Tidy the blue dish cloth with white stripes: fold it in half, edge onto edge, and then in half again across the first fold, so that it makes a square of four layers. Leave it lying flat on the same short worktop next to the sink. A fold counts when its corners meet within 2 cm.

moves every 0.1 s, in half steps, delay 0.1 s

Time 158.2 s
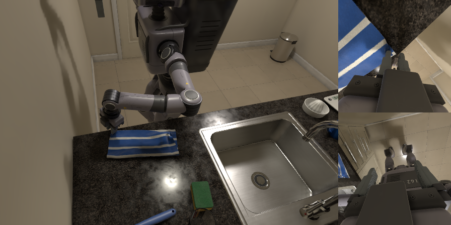C547 R429603498500600499473501596094e445574564 L449688393486598512425482564020e529637390

L506460496
hold
L501496498
hold
hold
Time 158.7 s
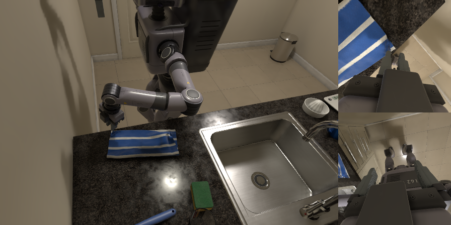C547 R429603498500600499473501596094e445574564 L450681392486598512425482564020e529637390

L511498491500500500480
L525498481498502499500
L538504468497502497500
L541512463496500494500
L538524466
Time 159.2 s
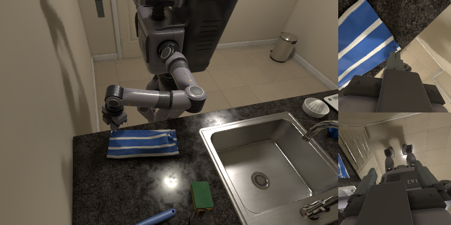C547 R429603498500600499473501596094e445574564 L454681388487599511426483565000e533632391

L527532475
L510532488
L494528504
L480518517
L473508525
